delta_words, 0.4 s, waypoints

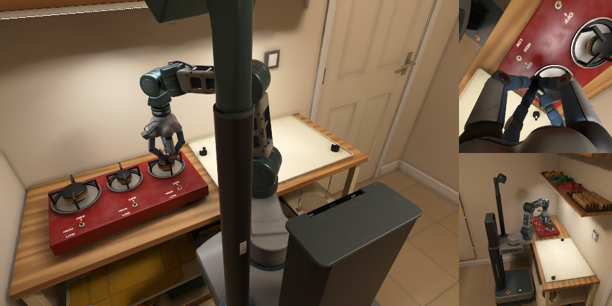R -224 539 779, 0 100 1, -41 -1 91, 30, tips 0 -25 156, 22 0 158, 0 23 155, -13 0 158. Base. Camera 711, -2 57 82, 100 3 0

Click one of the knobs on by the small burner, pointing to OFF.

R left 100 down 13 near 128 ccw 4 close 15t500521489i462500475m500470481r535500474 B500500500
